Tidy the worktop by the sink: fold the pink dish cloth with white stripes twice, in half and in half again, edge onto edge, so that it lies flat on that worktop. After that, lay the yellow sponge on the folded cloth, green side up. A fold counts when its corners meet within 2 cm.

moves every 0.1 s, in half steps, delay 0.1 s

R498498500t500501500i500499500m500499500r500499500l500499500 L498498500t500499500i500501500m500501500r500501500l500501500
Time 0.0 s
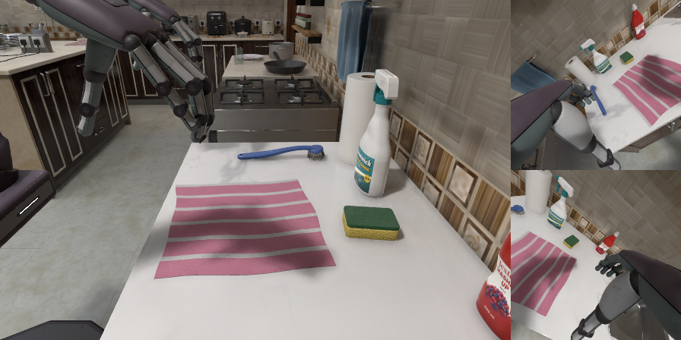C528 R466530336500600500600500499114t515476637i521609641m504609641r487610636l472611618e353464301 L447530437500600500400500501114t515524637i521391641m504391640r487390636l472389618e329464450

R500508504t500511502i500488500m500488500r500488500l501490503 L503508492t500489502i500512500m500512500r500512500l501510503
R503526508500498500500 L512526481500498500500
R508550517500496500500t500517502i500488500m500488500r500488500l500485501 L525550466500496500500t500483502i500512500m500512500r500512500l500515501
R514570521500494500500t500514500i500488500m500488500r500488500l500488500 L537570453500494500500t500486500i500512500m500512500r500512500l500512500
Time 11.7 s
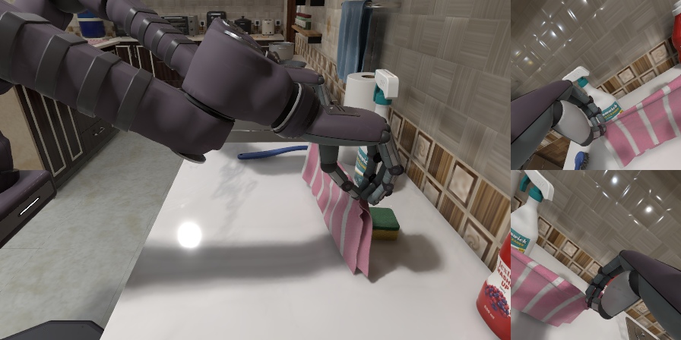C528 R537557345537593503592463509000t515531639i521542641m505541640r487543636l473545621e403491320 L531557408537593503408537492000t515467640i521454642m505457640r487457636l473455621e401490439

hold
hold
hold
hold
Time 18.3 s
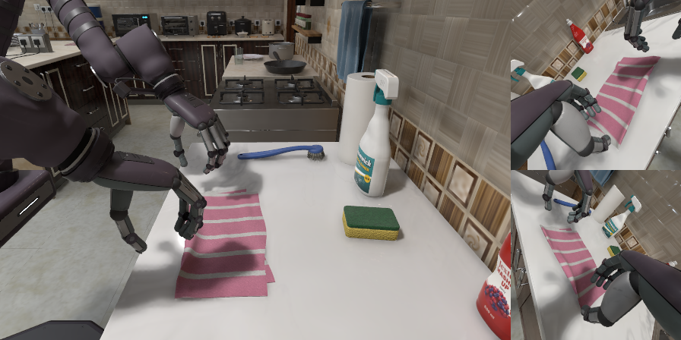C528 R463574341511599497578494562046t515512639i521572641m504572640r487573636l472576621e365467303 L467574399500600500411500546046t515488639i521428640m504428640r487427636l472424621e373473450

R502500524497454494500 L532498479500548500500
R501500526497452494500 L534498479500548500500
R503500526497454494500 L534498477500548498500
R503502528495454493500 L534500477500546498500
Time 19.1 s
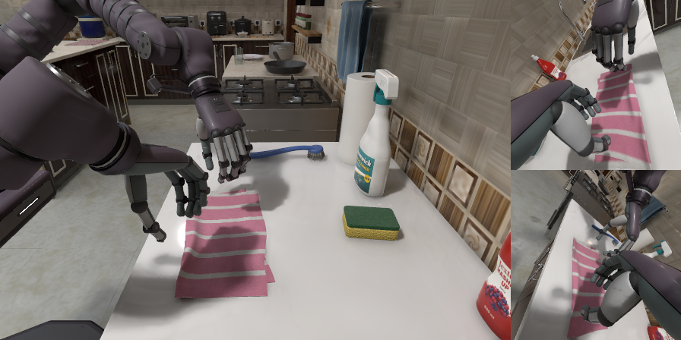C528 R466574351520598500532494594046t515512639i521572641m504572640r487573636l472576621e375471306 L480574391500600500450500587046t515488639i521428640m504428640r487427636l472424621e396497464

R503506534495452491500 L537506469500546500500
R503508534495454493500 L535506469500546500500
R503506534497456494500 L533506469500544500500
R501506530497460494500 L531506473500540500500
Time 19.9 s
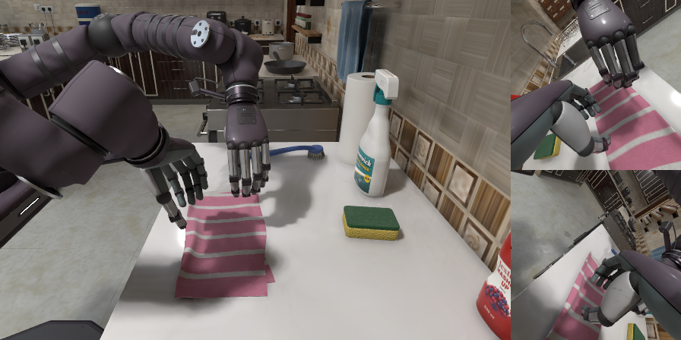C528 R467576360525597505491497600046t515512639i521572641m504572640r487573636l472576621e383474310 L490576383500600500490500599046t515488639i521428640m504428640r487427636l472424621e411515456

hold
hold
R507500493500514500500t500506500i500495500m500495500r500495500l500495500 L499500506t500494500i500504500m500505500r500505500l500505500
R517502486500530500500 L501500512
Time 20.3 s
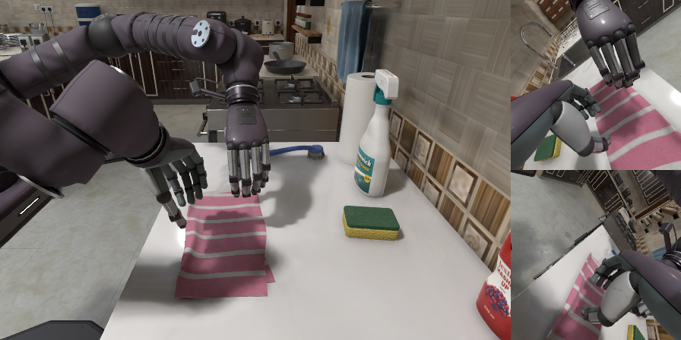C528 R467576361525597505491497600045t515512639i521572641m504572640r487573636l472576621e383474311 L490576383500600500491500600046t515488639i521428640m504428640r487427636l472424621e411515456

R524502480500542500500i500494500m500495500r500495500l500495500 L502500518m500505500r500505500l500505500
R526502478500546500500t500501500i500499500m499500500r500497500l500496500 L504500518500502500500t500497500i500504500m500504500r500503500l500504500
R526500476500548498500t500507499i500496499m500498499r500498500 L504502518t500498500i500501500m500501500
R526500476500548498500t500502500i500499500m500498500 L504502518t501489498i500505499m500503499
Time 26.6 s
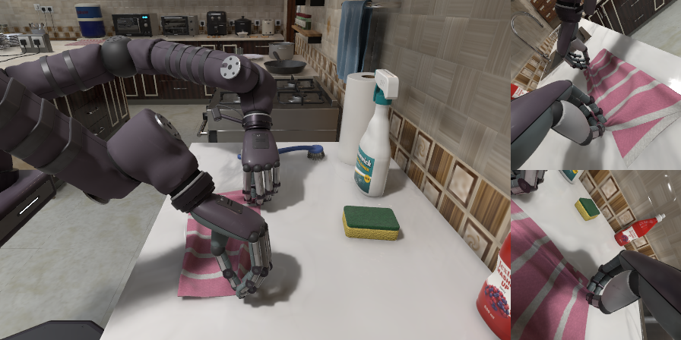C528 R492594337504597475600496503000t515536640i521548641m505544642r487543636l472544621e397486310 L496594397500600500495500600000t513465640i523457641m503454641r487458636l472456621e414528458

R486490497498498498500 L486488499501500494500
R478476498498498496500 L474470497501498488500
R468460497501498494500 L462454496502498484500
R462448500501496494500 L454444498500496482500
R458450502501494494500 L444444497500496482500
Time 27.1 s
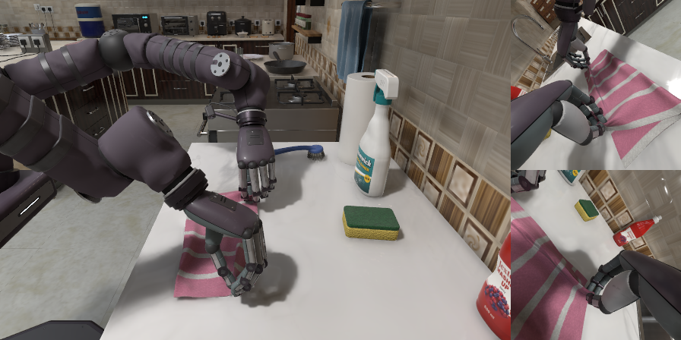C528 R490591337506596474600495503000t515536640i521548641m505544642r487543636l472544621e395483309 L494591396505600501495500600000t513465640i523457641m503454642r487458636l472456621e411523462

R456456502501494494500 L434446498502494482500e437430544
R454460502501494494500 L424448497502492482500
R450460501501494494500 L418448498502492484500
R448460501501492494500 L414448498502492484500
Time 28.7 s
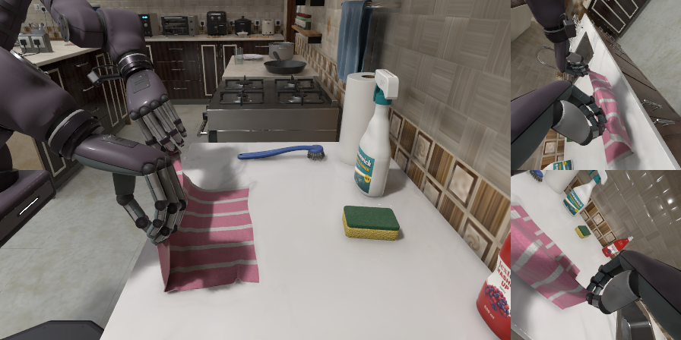C528 R464569338521595477597483516000t515536640i521548641m505544642r487543636l472544621e364468299 L454563396537593507482500598000t513465640i523457641m503454642r487458636l472456621e362476467

hold
hold
R498498500
R502502502500502498500 L506504503502502502500
R507512509500504496500 L519516510503506506500
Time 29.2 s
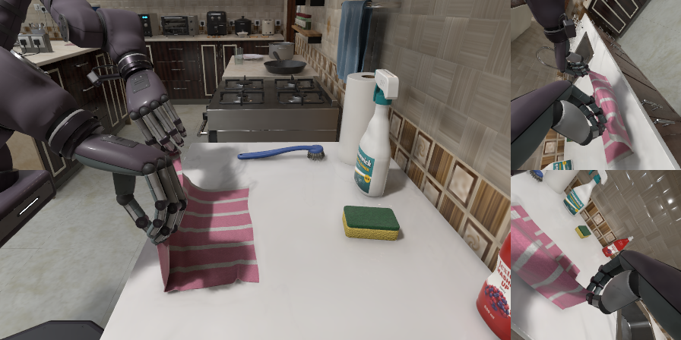C528 R464569338520595477597483516000t515536640i521548641m505544642r487543636l472544621e364468299 L454563396537593507482500598000t513465640i523457641m503454642r487458636l472456621e362476467

R513522515501508494500 L534528519505508511500e561552536
R518530520501512494500 L544538524505512513500
R520532520501514494500 L548542525507512513500
R522534518501512494500 L550542523507512513500
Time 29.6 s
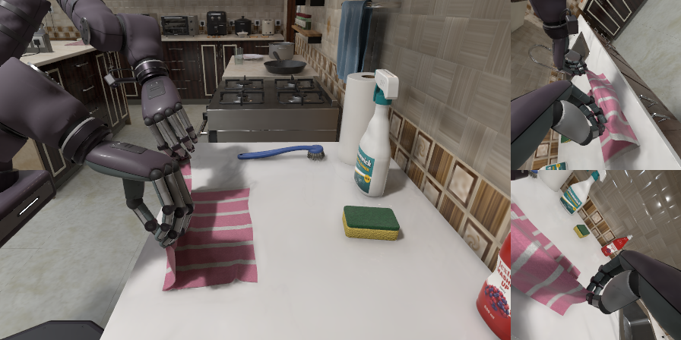C528 R467573340522595476597480511000t515536640i521548641m505544642r487543636l472544621e369469301 L459568398532595507487497599000t513465640i523457641m503454642r487458636l472456621e369483472

R525532514501510492500 L550542519509510513500
R529530511501506492500 L553540515509506515500
R529528509501504492500 L553538509510502517500
R532526505501502492500 L554534505510498517500
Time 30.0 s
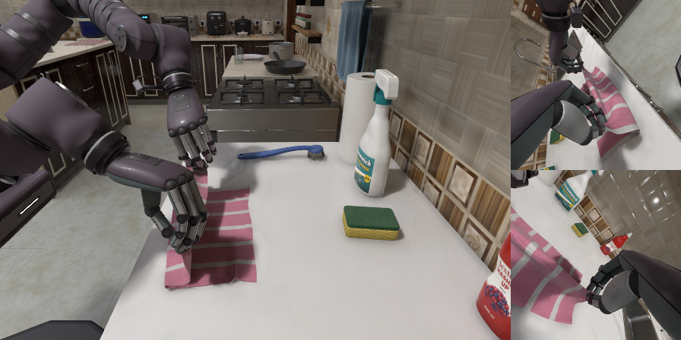C528 R471578343524594475597476506000t515536640i521548641m505544642r487543636l472544621e378473303 L468575402524597510492492599000t513465640i523457641m503454642r487458636l472456621e382493474

R534524503 L554534501510498517500
R536524502501500494500 L554534501510498517500
R536522502501500492500 L554534501511498515500
R534522501 L550530501511498515500
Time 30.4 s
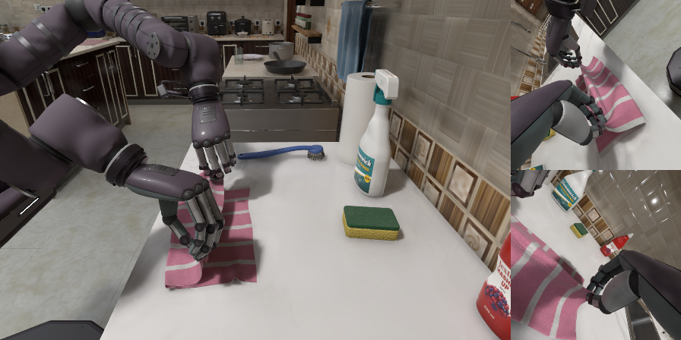C528 R478582344527593475596473505000t515536640i521548641m505544642r487543636l472544621e384477304 L477581403514598516493485599000t513465640i523457641m503454642r487458636l472456621e394501470

R532520501501500494500 L544526502509498513500
R528520501 L540522502507498511500
R528518501 L538522504507498511500
R526518501500500498500 L536520502505498511500
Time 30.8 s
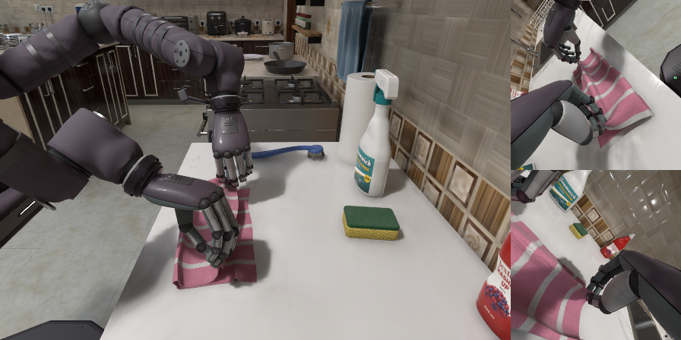C528 R483586344530592475595470505000t515536640i521548641m505544642r487543636l472544621e390481305 L484586403506598521493480598000t513465640i523457641m503454642r487458636l472456621e403508464

R528516501 L536520502505498511500
R526518501500500496500e525518510 L534518503505498511500
R522512500 L528514503
R512508501 L518510502504498504500
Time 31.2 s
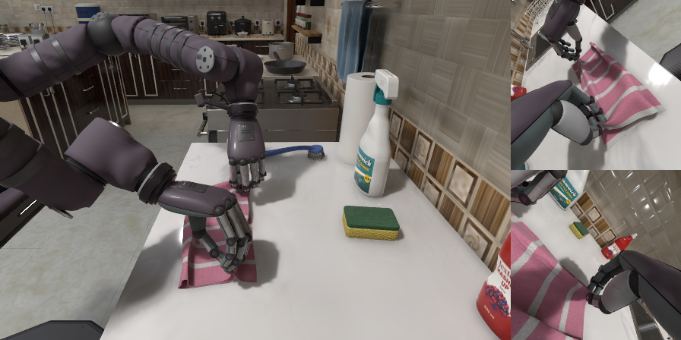C528 R488589344531592475595469505000t515536640i521548641m505544642r487543636l472544621e394484306 L490589404499597523493477597000t513464640i523457641m503454642r487458636l472456621e409514458

hold
hold
hold
hold
R494504497500500502500 L498502498502502500500
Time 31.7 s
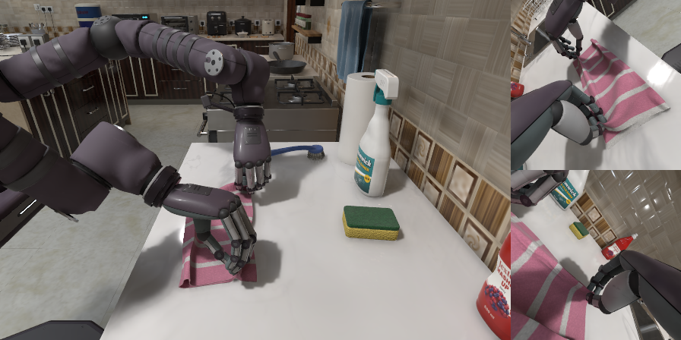C528 R489590344532592476595469505000t515536640i521548641m505544642r487543636l472544621e395485307 L492590404498597524493476597000t513464640i523457641m503454642r487458636l472456621e412516456

R490508497500502502500 L499508494506502501500
R486514497500504502500 L499514492508504501500
R486514497500504504500 L499516492
R492512497499504514500 L498512498492504499500e503520510
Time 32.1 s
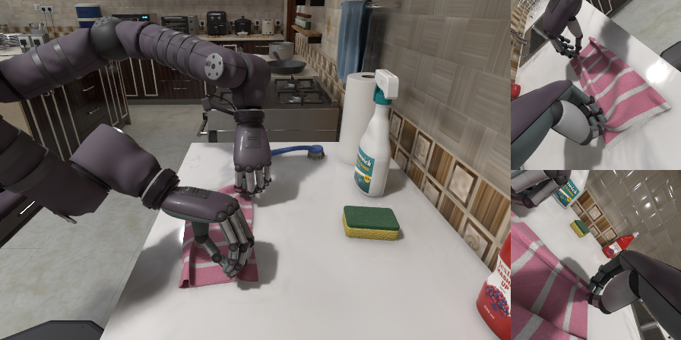C528 R488592344530592475595470504000t515536640i521548641m505544642r487543636l472544621e396485307 L492592403498596527494473596000t513464640i523457641m503454642r487458636l472456621e413517454

R500510498499502526500 L497510506476502498500m502513493e496532538
R506506501499500534500 L499508512464500496500
R506506501498500536500t503534484i497481490m500489493l500501500 L498508516460500498500t506467485l500499500
R504504500499500526500t502522490i498490494m499497496r500506500l500507501 L499504512470500499500t504478491i497509494m501505496r500494500l500493501
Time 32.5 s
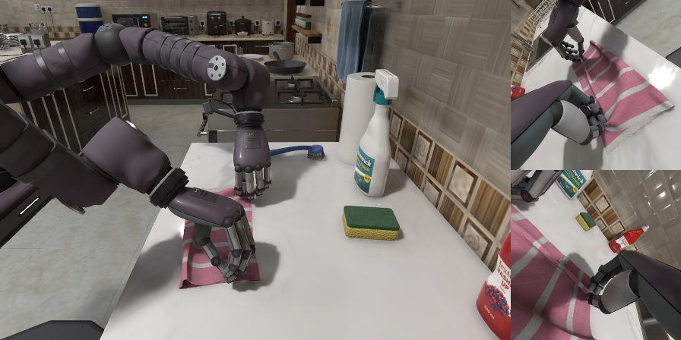C528 R488593344517595474599483503000t515536640i521548641m505544642r487543636l472544621e396485309 L492594403499599515495485599000t513464640i523456641m504454642r487458636l472456621e412520458

Rt501499497i500505498m499512499r500512500l499516501 L497504508482500500500t503500498i500491499m500490498r500488500l499484501
Rt500483499i502516499m499518499r500524501l500518500 Lt502516500i499482500m500485499r499478500l500480500
Rt500478501i501517500m500516499r500518500l501518499 Lt502521501i499481500m500486499r500484500l501487499
Rt500478502i501517501m500513500r500512499 Lt501523501i498479501m500483501r501490499l501492499
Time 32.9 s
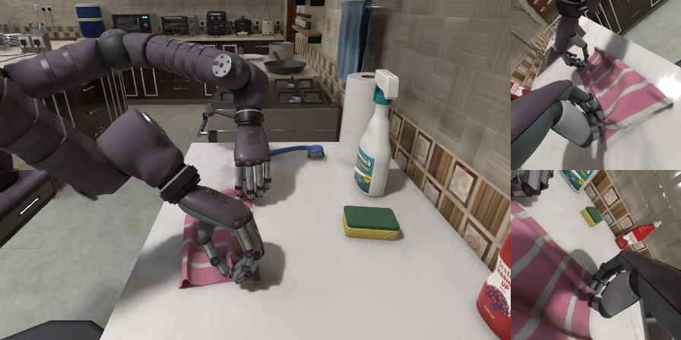C528 R488594344508596474600492503012t515531638i521558640m504558640r487560637l472561621e396485312 L492594404500600504495495600010t515470639i522447639m504444639r487442636l472438621e410524464

Rt500484501i500507500 Lt501515500i498483500m500486501r501494500l500494500
Rt501489500i500501500m500503501l500502500 Lt501510499i498486500m500488500l500495500
Rt502492500i500497500 Lt500499500m500493501
R498502500 L498502498t499494500i499496501
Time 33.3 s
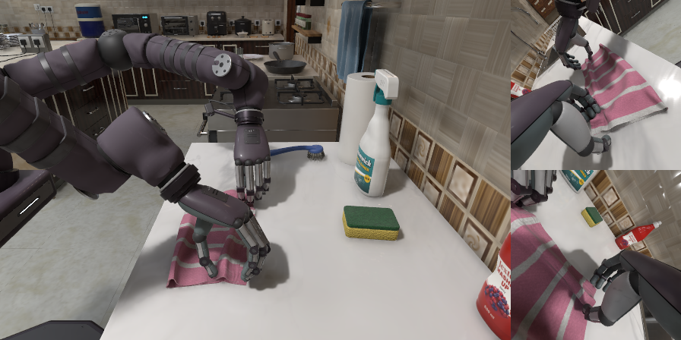C528 R488594344508596474600492503039t514513639i521569640m504567641r487567636l473569621e396484312 L492594404499600504495496600047t516490639i520428639m504429639r488433636l472431621e410524464

R500502500t502497501 L498502500i500499502m501499502
R502502500t502499501 L498502504i501501502m501500502
R504502500t503500501 L497502506i501503501m501501501
R506502499t503502501 L497504508i501504501m500502501
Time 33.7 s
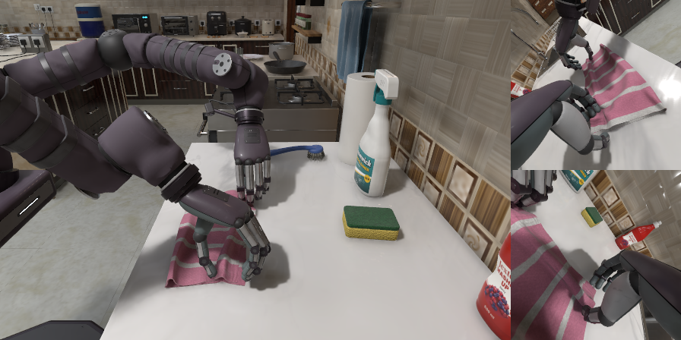C528 R488594344508596474600493503040t514512639i521566640m504566641r487567636l473569621e397485312 L492594404500600504495496600041t515483639i520427641m504428641r488433636l473430621e410524464

R508502499t503503501 L497504510i500505501m500503501
R508504499t503505500 L497504510i500504501m500503501
R508504501t503506500 L497504510i500504500m500503500
R508504501t503506500 L497506510i500503499
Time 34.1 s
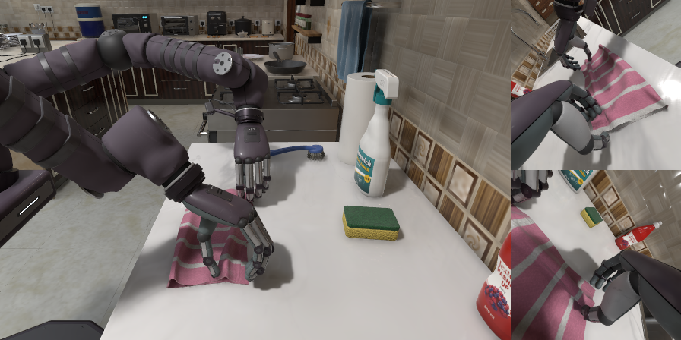C528 R489594344508596474600493503039t514513640i521566640m504566641r487567636l473569621e397485313 L492594406500600503495497600037t515483639i521432641m504432641r488433636l473430621e410524465

R508504501t503506500 L497506510i500503499m500502500
R506504499t503506500 L497504510
R506504499 L497504510
R504504498 L497504508m499500500
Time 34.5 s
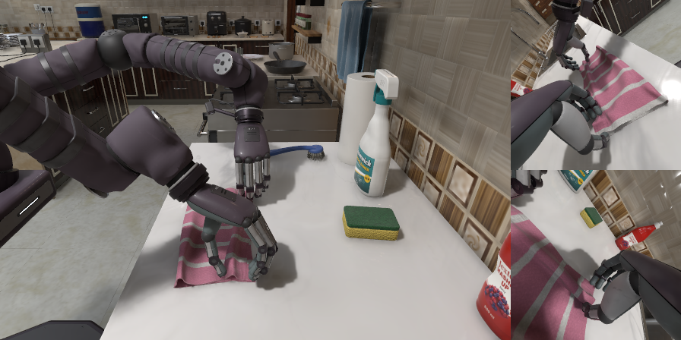C528 R491594344508596474600493503034t515517640i521566640m504566641r487567636l473569621e398486313 L492594407500600504495496600034t515483639i521435640m504434640r488433636l473430621e410524465

R504504498 L497504508
Rt502502499
R500500500 L498500504i501500501
R498484500 L498484500i501499501m500499501
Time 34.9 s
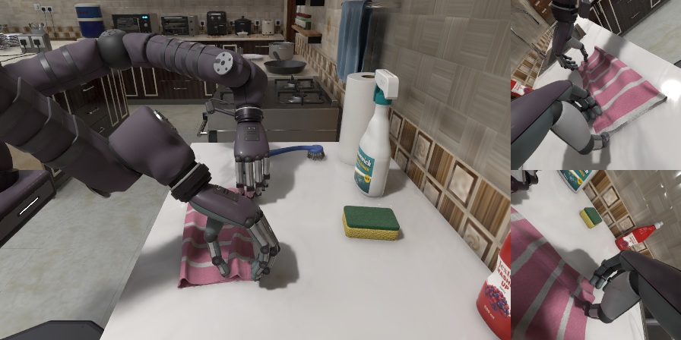C528 R492594344508596474600493503032t515519639i521566640m504566641r487567636l473569621e398486313 L492594408500600504495496600034t515483639i521435640m503434640r488433636l473430621e409524466

R494466499500500500500 L498466498
R482452500500500504500t501500500 L501448488498500500500
R468450501501500508500t499498501 L506438480496500500500m501500500
R458458500501500510500t498498501 L510444475494500499500i499500499
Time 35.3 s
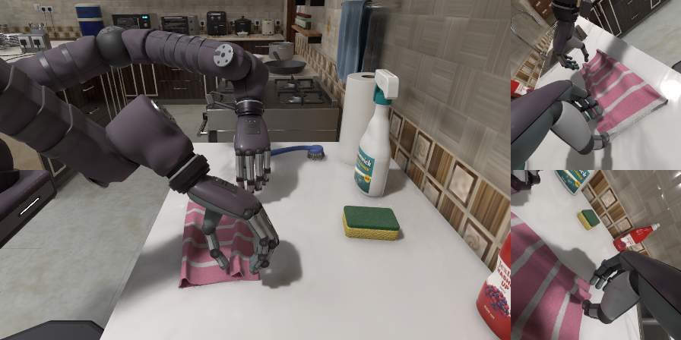C528 R490589344507596474600494503031t517520639i521566640m504566641r487567636l473569621e396484313 L492589407499600503495497600035t515483639i522434641m503433641r488433636l473430621e409523465

R456468500501500510500 L511454473494500499500
R466480499499500508500t499499500 L508468479
hold
hold
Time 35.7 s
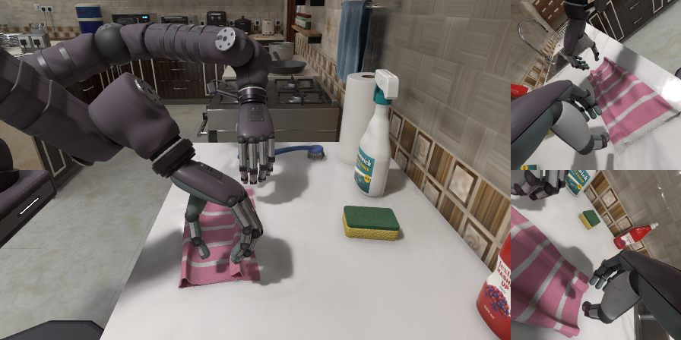C528 R484584344502597474600499503034t515518640i521566640m504566641r487567636l473569621e391479312 L494582403500600500495500600034t515483639i521434640m504433641r488433636l473430621e410521462

hold
hold
R494492503500484500500t500494500i500506500m500506500r500506500l500506500 L496494498t500506500i500494500m500494499r500494500l500494500
R487488507500470500500 L494490495
R481484508500458500500 L493486493
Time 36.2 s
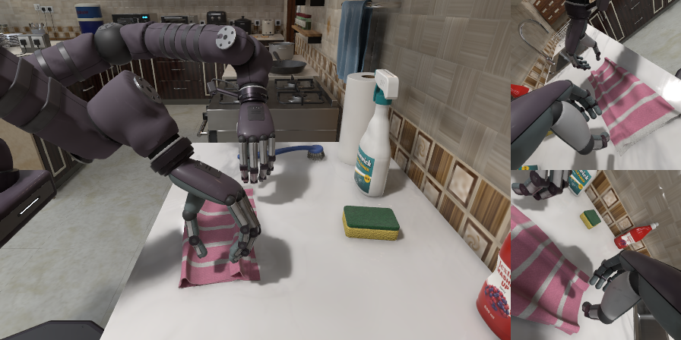C528 R483584345502597474600500507039t515515640i521569640m504569641r487570636l473572621e389478311 L494581403500600500495500600040t515486639i521431640m504431640r488430636l473427621e410520462

R479484510502454500500 L493486493
R481484510502454498500 L493486493
R481484512502454498500 L494486495
R481484510500454498500 L493486493
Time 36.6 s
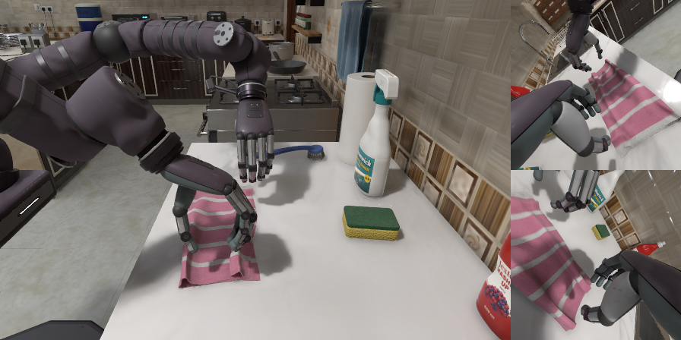C528 R481581347509597476595499532046t515512640i521572640m504572641r487573636l473575621e384476306 L493579402500600500495500600046t515489639i521428640m504427640r488427636l473425621e410519462

R481484512500454500500 L493486493
R481484512502454500500 L493488491
R481486514502454500500 L493488489
R481490514502456500500 L493490489
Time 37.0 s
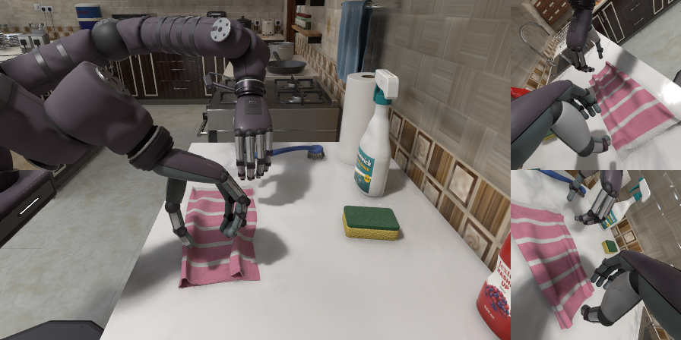C528 R478579349515597479583499556046t515512640i521572640m504572641r487573636l473575621e381474304 L492577401500600500495500600046t515489639i521428640m504427640r488427636l473425621e409518462

R483490514500458500500 L493492487
R484492517500460498500e496498498 L495494487
R484492519500460498500e505514468 L495494487
R482494520502458498500e516530437 L493494485500498500500
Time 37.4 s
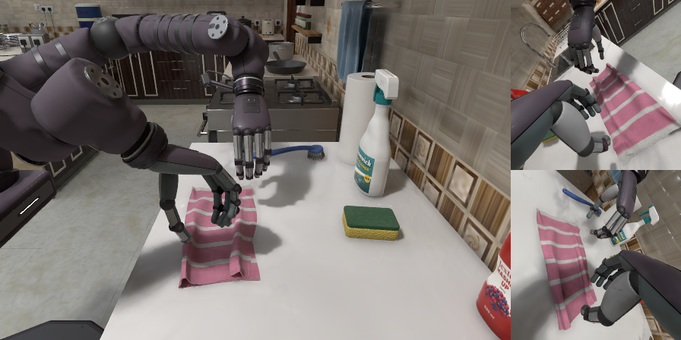C528 R476577351519597483569499572046t515512640i521572640m504572641r487573636l473575621e379473304 L492576399500600500495500600046t515489639i521428640m504427640r488427636l473425621e409517461

R480496522500456500500e522544422 L494496481
R478496524500454500500e526552416 L494496479
R479496528500452500500e530560421 L494498477
R481494528502452500500 L494498475
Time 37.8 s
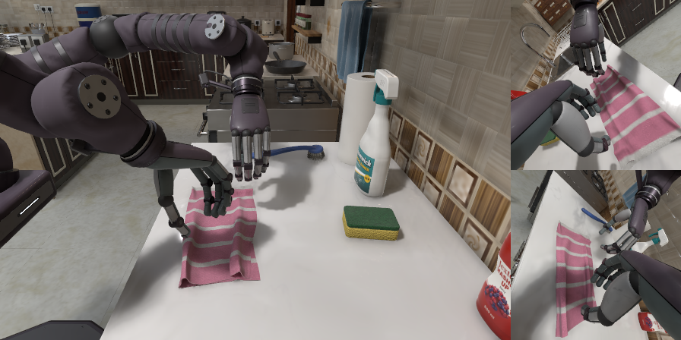C528 R474577355523597488550498587046t515512640i521572640m504572641r487573636l473575621e381479294 L491576397500600500494500600046t515489639i521428640m504427640r488427636l473425621e409516460

R481494530502452500500 L494500475
R481494530502452498500 L494500475
R481496530502452498500 L492500475
R483496530502452498500 L492500475
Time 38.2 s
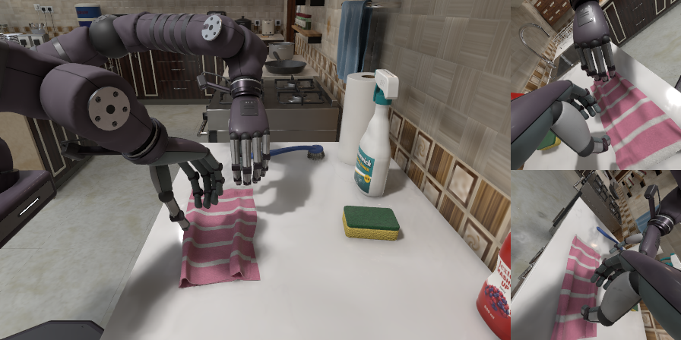C528 R471577360525597496525498597046t515512640i521572640m504572641r487573636l473575621e386489282 L491576393500600500494500600046t515489639i521428640m504427640r488427636l473425621e410516459

R483498530502454500500 L495500473
R486496525500462500500 L496500478
R490498515500476500500 Le506510497
R493498507
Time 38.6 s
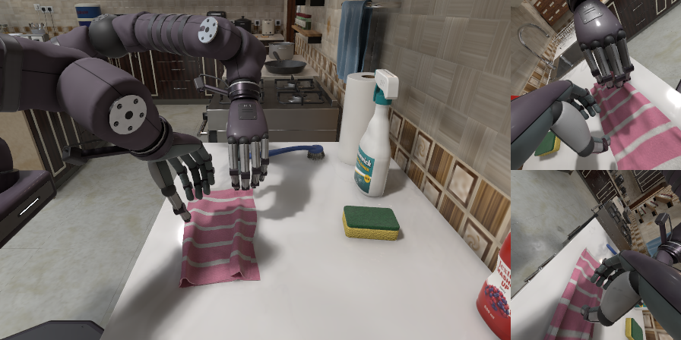C528 R469576365526597503499497600046t515512640i521572640m504572641r487573636l473575621e392499277 L490576388500600500494500600046t515489639i521428640m504427640r488427636l473425621e410516457

hold
hold
hold
hold
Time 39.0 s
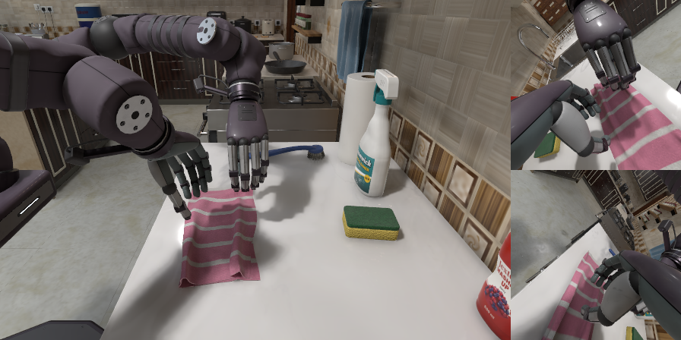C528 R468576366526597504495497600046t515512640i521572640m504572641r487573636l473575621e393501276 L490576388500600500494500600046t515489639i521428640m504427640r488427636l473425621e411516458

hold
hold
R498500502
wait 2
R497514514 L497514486
R495530528 L499532472
R494548544 L500550456
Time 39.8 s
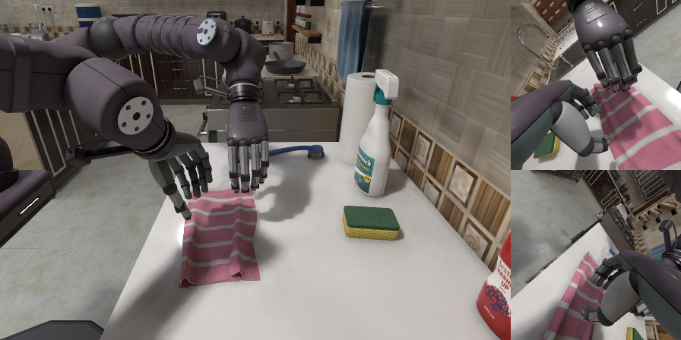C528 R468578368526597504495497600046t515512640i521572640m504572641r487573636l473575621e394501276 L490577387500600500494500600046t515489639i521428640m504427640r488427636l473425621e411517458

R495554548 L501556452498500498500
R496554542 L500554458
R495548532500498498500 L499548468
R494540520 L500540482
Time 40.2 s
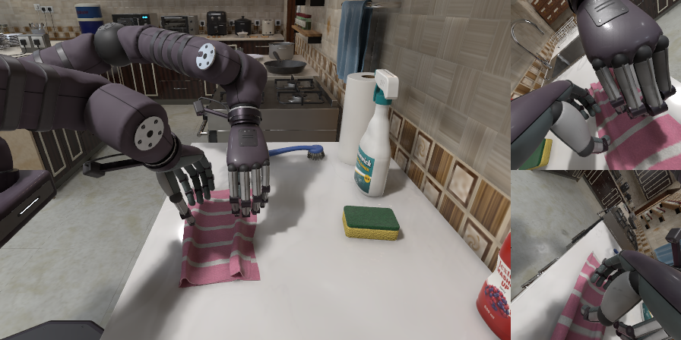C528 R468586375525597504495497600046t515512640i521572640m504572641r487573636l473575621e398502281 L491586380500600500494500600046t515489639i521428640m504427640r488427636l473425621e414520454

R495536510 L497536490
R498534504e514520501 L498534496
R498530502 L498530498
R498522502 L498522500
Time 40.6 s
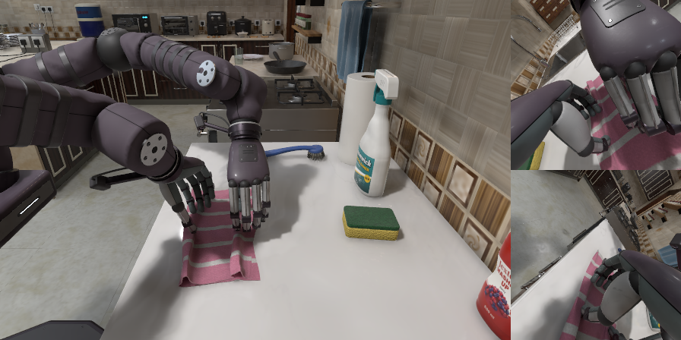C528 R467593377526596504494497600046t515512640i521572640m504572641r487573636l473575621e401504283 L491593378500600500494500600046t515489639i521428640m504427640r488427636l473425621e415523453

hold
R498506500
Li500499501m500500501
hold
Rt500507500i500496500m500495500r500495500l500495500 Lt501495500i500504500m500504500r500505500l500505500
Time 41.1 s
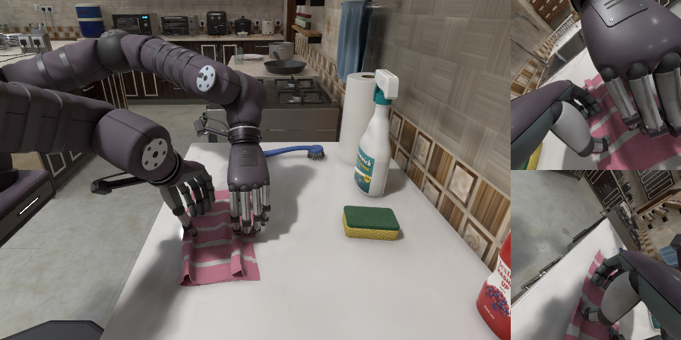C528 R467594377526596504494497600046t515511640i521572640m504572641r487573636l473575621e402505284 L491594378501600500494501600046t515489639i521429640m504428640r488427636l473425621e415524453

Li500505500m500505500
Ri500496500m500495500l500495500 Lr500505500l500505500
Rt501505500i500496500m500495500r500495500l500495500 Lt500495500i500504500m500504500r500505500l500505500
Ri500496500m500495500l500495500 Li500504500m500504500r500505500l500505500
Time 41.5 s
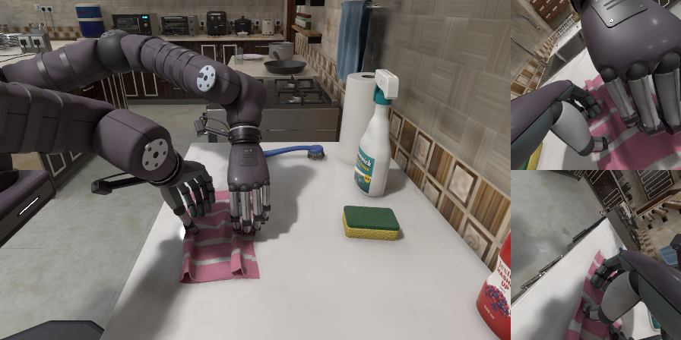C528 R467594377526596504494497600037t513516640i521569640m504567641r487568636l473570621e402505284 L491594378501600499494501600039t515486639i521433640m504432640r488432636l473430621e415524453

Rt502504500m500495500r500495500l500495500 Li500504500m500504500r500505500l500505500
Rt502504500i500496501m500495500r500495500l500495500 Lt500496500i500504500m500504500r500505500l500505500
Rt502505500i500496501m500495500r500495500l500495500 Lt500496500i500504500m500504500r500505500l500505500
Ri500496500m500494500r500495500l500495500 Lt500495500i500504500m500504500r500505500l500505500
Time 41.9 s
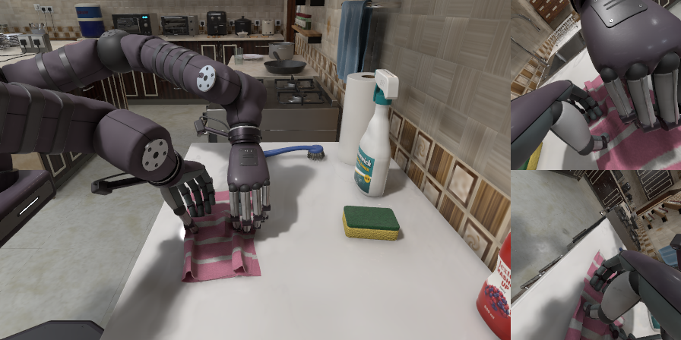C528 R467594377527596505494497600028t514520640i521565641m504560641r487561636l473563621e402505283 L491594378501600500494500600031t515484639i521438640m504438640r488439636l473437621e415524453

Rt501505500i500495500m500494500r500495500l500495500 Lt500495500i500504500m500504500r500506500l500505500
Rt500505500i500494500m500494500r500495500l500495500 Li500504500m500504500r500505500l500505500
Rm500494500r500495500l500495500 Lt500495500i500504500m500504500r500506500l500505500
Rt501505500i500495500m500494500r500495500l500495500 Lt501500500i500504500m500504500r500506500l500505500
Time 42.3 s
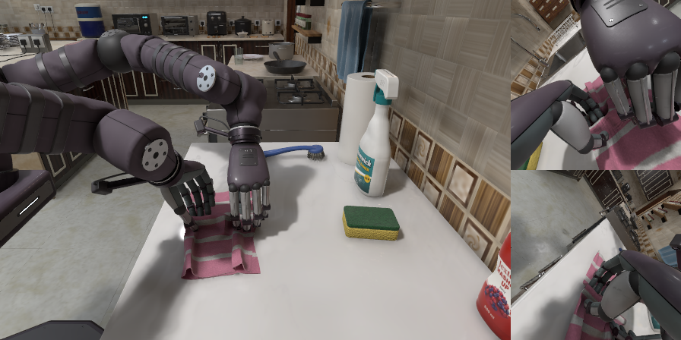C528 R467594377526596505494497600018t514524640i521560641m504553641r487555636l473557621e402506283 L491594378501600500494500600024t514481639i521442640m504442640r488445636l473443621e415524453

Rt501505500i500495500m500494500r500495500l500495500 Li500504500m500504500r500506500l500505500
Rt501505500i501495500m500494499r500495500l500495500 Li500504500m500504500r500506500l500505500
Rt501505500i501495500m500494499r500495500l500495500 Li500504501m500504501r500506500l500505500
Rt500505500i500495500m500495500r500495500l500495500 Li500503501m500504501r500506500l500505500
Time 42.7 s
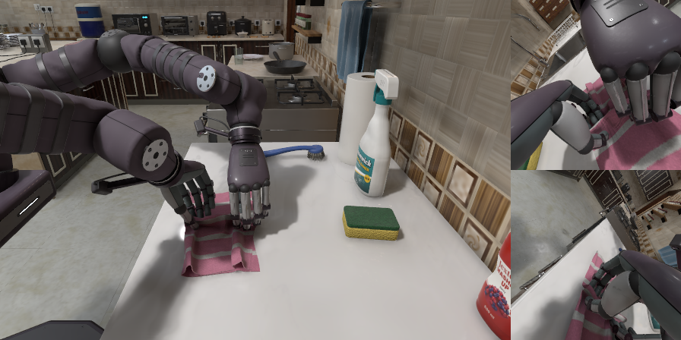C528 R467594377526596505494497600007t515529640i521555640m504546641r487549636l473551621e402506283 L491594378501600500494500600019t515481639i521448640m504447640r488453636l473449621e415524453

Rt500505500i500495500r500495500l500495500 Li500504500m500504500l500505500
Rt500506500i500495501r500496500l500496500 Li500505500m500505500l500504500
Rt501507500i500495500 Lm500505500
Rt501502499i500495500 Li500504500m500504500
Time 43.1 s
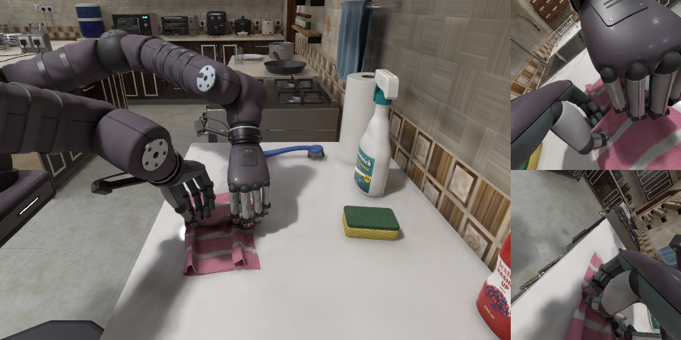C528 R467594377527596505494497600002t514531641i521550641m504544642r487543636l473545621e402505283 L491594377501600499494501600012t515481639i521454640m504454640r488458636l473455621e415524453

Rt501511497i500495498m500495497 Li500504500m500505500
Rt502523492i499489495m501492495 Lt500492499i500502499m500501499
Rt504535487i498485492m501489494 Lt501479496i499507496m500503498
Rt504537484i497483491m501488493 Lt503468491i498512493m500506496
